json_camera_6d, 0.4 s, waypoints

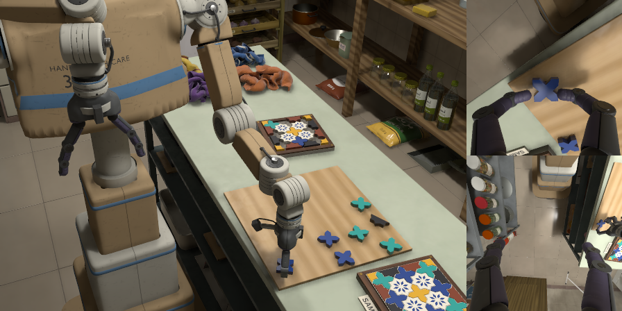R -247 7 1037, 0 82 58, 91 -24 34, 126, tips 0 -74 146, 0 74 147. L 130 276 1375, 0 82 58, 14 -57 81, 38, tips 0 27 130, 0 -27 131. Base. Camera 1843, 0 -82 -58
{"right": {"position": [-0.247, 0.007, 1.037], "rotation": [-0.414, -0.527, 0.743, 0.910, -0.237, 0.339], "gripper": 0.126, "thumb": [0.000, -0.074, 0.146], "index": [0.000, 0.074, 0.147]}, "left": {"position": [0.130, 0.276, 1.375], "rotation": [-0.990, -0.080, 0.113, 0.138, -0.572, 0.808], "gripper": 0.038, "thumb": [0.000, 0.027, 0.130], "index": [0.000, -0.027, 0.131]}, "base": [0.000, 0.000, 0.000]}

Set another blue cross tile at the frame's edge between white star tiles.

{"right": {"position": [-0.247, 0.007, 1.037], "rotation": [-0.414, -0.527, 0.742, 0.910, -0.237, 0.339], "gripper": 0.126, "thumb": [0.000, -0.074, 0.146], "index": [0.000, 0.074, 0.147]}, "left": {"position": [0.131, 0.280, 1.380], "rotation": [-0.990, -0.080, 0.112, 0.138, -0.572, 0.809], "gripper": 0.028, "thumb": [0.000, 0.022, 0.130], "index": [0.000, -0.022, 0.131]}, "base": [0.000, 0.000, 0.000]}
